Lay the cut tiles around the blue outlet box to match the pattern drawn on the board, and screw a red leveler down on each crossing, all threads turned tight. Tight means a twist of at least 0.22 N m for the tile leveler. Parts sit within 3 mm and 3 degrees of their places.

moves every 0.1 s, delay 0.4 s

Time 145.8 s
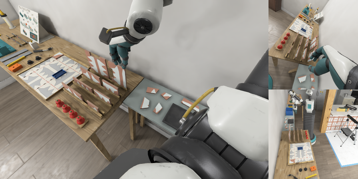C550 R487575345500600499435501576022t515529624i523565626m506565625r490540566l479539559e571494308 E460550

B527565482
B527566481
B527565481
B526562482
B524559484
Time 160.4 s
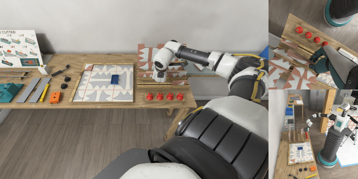C550 R544631393520550585493587451005t515535625i524554626m506555625r490543556l478542551e590565320 E460550

R498498500500500500500
hold
hold
hold
B504500503
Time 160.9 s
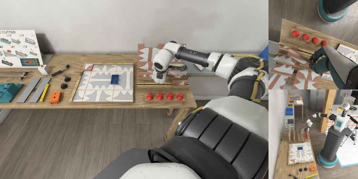C550 R545632391528550582484587453005t515535625i524554626m505555625r490543556l478542551e590565320 E460550

B510499507
R498498500 B518498512
B525498517
B531498522
B537497527
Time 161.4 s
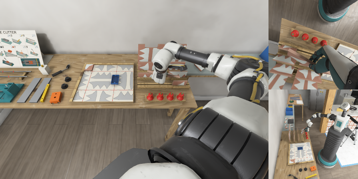C550 R544632392528550582484586453005t515535625i524554626m505555625r490543556l478542551e590567320 E460550

B542496530
B546496532
B549497534
B551497536
B551497536
